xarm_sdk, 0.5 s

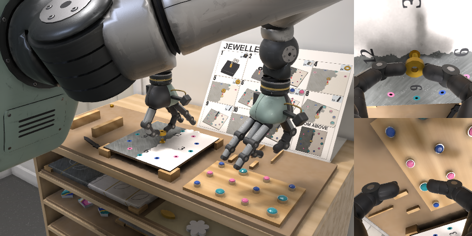R 490 -309 92, 0 1 -100, -91 42 1, 31, tips 0 -25 129, 23 102 129, 0 24 131, -23 102 129. L 499 3 60, 0 0 -100, -99 13 0, 18, tips 0 20 128, 23 -103 129, 0 -15 130, -23 -99 132. Base. Camera -210 -577 465, 75 56 -36, 59 -80 -1
right.set_servo_cartesian([489.7, -308.6, 92.1, 179.7, 0.6, -115.1])
right.set_gripper_position(212)
right.move_thumb(0.0, -25.4, 128.7)
right.move_index(23.0, 102.2, 129.2)
right.move_middle(0.0, 23.7, 131.0)
right.move_ring(-23.0, 102.2, 129.1)
left.set_servo_cartesian([499.0, 3.4, 59.9, 179.8, -0.2, -97.7])
left.set_gripper_position(123)
left.move_thumb(0.0, 20.5, 128.1)
left.move_index(23.0, -103.1, 128.6)
left.move_middle(0.0, -15.4, 130.2)
left.move_ring(-23.0, -99.3, 132.1)
base.move(0.0, 0.0, 0.0)

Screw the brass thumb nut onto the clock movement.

right.set_gripper_position(209)
right.move_thumb(0.0, -25.4, 129.6)
right.move_index(23.0, 102.3, 129.1)
right.move_middle(0.0, 23.8, 130.9)
right.move_ring(-23.0, 102.3, 129.1)
left.set_servo_cartesian([499.1, 3.2, 44.2, 179.9, -0.4, -97.5])
left.set_gripper_position(24)
left.move_thumb(0.0, 8.2, 121.8)
left.move_index(23.0, -103.4, 128.4)
left.move_middle(0.0, 4.6, 118.2)
left.move_ring(-23.0, -103.1, 128.3)
base.move(0.0, -0.1, 0.0)
